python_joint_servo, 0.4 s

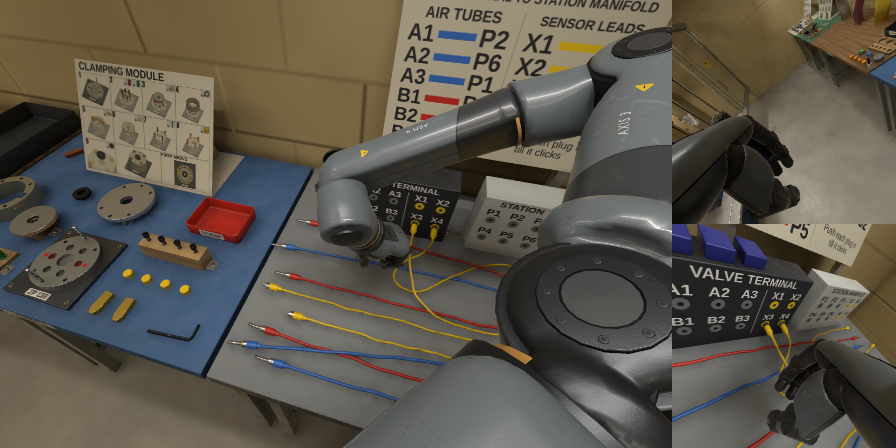R joints 73 89 -93 127 -113 91 -16, 377 -320 95, 15 7 -99, -24 -97 -10, 23, tips 17 27 123, 25 66 124, 6 66 125, -13 40 67. L joints 117 146 -66 109 -94 110 -155, 246 524 510, 0 1 -100, -68 -73 -1, 22, tips 16 -28 124, 25 -66 124, 6 -66 124, -13 -40 66. Torso joints 720. Base. Head -35 48. Camera 115 -45 613, 55 -38 -74, -57 -82 0
right.servo_j([1.275, 1.562, -1.616, 2.219, -1.968, 1.595, -0.284])
right.gripper.move(0.023)
right.move_thumb(0.017, 0.027, 0.123)
right.move_index(0.025, 0.066, 0.124)
right.move_middle(0.006, 0.066, 0.125)
right.move_ring(-0.013, 0.040, 0.067)
left.servo_j([2.047, 2.552, -1.158, 1.909, -1.639, 1.928, -2.700])
left.gripper.move(0.022)
left.move_thumb(0.016, -0.028, 0.124)
left.move_index(0.025, -0.066, 0.124)
left.move_middle(0.006, -0.066, 0.124)
left.move_ring(-0.013, -0.040, 0.066)
torso.move(0.720)
base.move(0.000, 0.000, 0.000)
head.move(-0.610, 0.839)

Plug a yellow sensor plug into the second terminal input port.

right.servo_j([1.297, 1.380, -1.610, 2.283, -2.079, 1.662, -0.332])
left.move_middle(0.006, -0.066, 0.125)
